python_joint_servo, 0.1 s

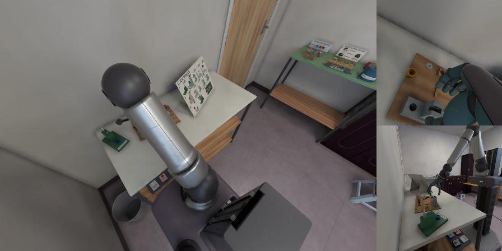R joints -12 40 -14 107 62 -3 -43, 588 -8 114, 0 0 -100, 96 -27 0, 53, tips 15 13 125, 21 81 125, 4 81 125, -12 81 122, -28 83 109. Torso joints 727. Base. Camera -1 107 804, 46 -39 -80, -65 -76 0
arm.servo_j([-0.205, 0.694, -0.237, 1.875, 1.080, -0.056, -0.754])
arm.gripper.move(0.053)
arm.move_thumb(0.015, 0.013, 0.125)
arm.move_index(0.021, 0.081, 0.125)
arm.move_middle(0.004, 0.081, 0.125)
arm.move_ring(-0.012, 0.081, 0.122)
arm.move_little(-0.028, 0.083, 0.109)
torso.move(0.727)
base.move(0.000, 0.000, 0.000)

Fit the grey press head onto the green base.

arm.servo_j([0.102, 0.664, 0.024, 1.898, 0.881, -0.093, -0.807])
